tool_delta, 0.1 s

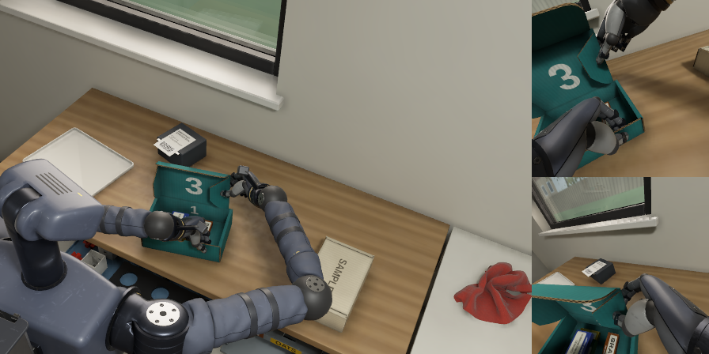R -15 1222 1184, -72 67 19, 26 0 97, 13, tips 13 36 122, 23 63 125, 7 64 124, -10 43 56, -22 42 51. L -62 1326 1062, 34 94 -8, -26 1 -97, 0, tips 16 -40 124, 23 -52 125, 6 -51 124, -10 -43 56, -22 -42 51. Base. Camera 2160, 6 70 71, 100 -8 0

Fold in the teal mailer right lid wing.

R496499496500500500523t502485501i501510500m500510500r500499504l501498505 L496501509499499500500t502469484i495519491m499507497r500500500l500500500 B500500500
